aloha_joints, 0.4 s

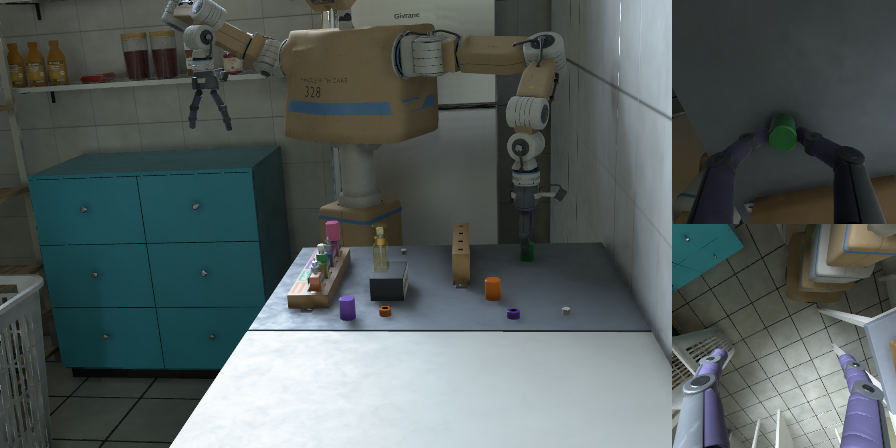R joints 132 42 -106 126 -82 32 82, 308 -268 307, 0 0 -100, 0 100 0, 126, tips 0 -74 146, 0 74 147. L joints 87 100 -118 97 -58 -3 -75, 167 603 35, 0 0 -100, 95 32 0, 25, tips 0 20 146, 0 -22 146. Torso joints 565. Base. Camera 1704 1317 581, -74 -61 -27, -62 78 -7
[1.518, 1.739, -2.061, 1.691, -1.018, -0.054, -1.314, 0.20, 0.000, 0.020, 0.146, 0.000, -0.022, 0.146, 2.309, 0.727, -1.848, 2.193, -1.437, 0.564, 1.431, 1.00, 0.000, -0.074, 0.146, 0.000, 0.074, 0.147, 0.565, 0.000, 0.000, 0.000]

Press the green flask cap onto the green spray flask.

[1.524, 1.753, -2.029, 1.702, -1.057, -0.056, -1.317, 0.08, 0.000, 0.005, 0.140, 0.000, 0.001, 0.137, 2.309, 0.728, -1.848, 2.193, -1.437, 0.564, 1.431, 1.00, 0.000, -0.074, 0.146, 0.000, 0.074, 0.147, 0.565, 0.000, 0.000, 0.000]
